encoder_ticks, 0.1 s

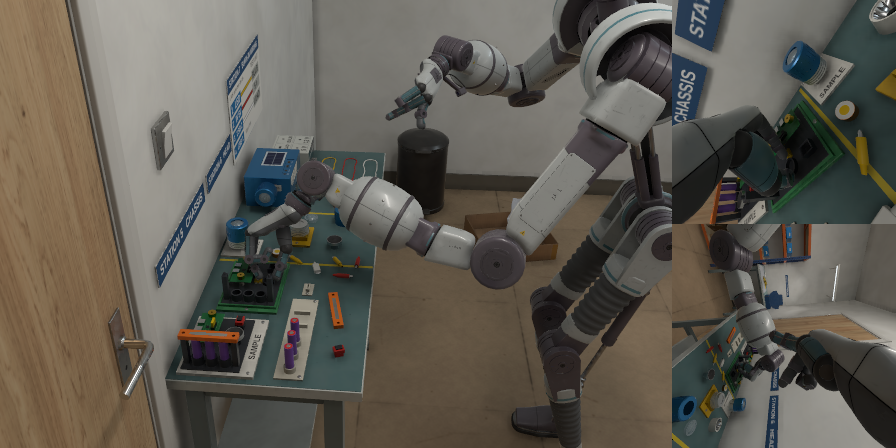R joints 30 47 -21 141 -124 44 129, 548 -74 1103, 80 26 -55, -10 95 29, 0, tips 81 107 104, 24 70 156, 8 55 93. L joints 46 14 -19 86 -12 -80 7, 818 280 838, -2 47 -88, -100 -3 1, 8, tips 22 -38 153, 23 -79 154, 8 -54 93. Torso joints 518. Base. Camera 504 1614 1807, 10 -85 -52, -99 -11 -1
2393,2586,1808,3653,632,2550,3511,0,81,107,104,24,70,156,8,55,93,2573,2205,1831,3025,1908,1141,2133,8,22,-38,153,23,-79,154,8,-54,93,518,0,0,2048

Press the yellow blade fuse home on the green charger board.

2394,2585,1808,3653,631,2551,3511,0,34,52,97,24,71,155,8,55,93,2571,2211,1836,3024,1915,1143,2128,8,22,-38,153,23,-79,155,8,-54,93,518,0,0,2048
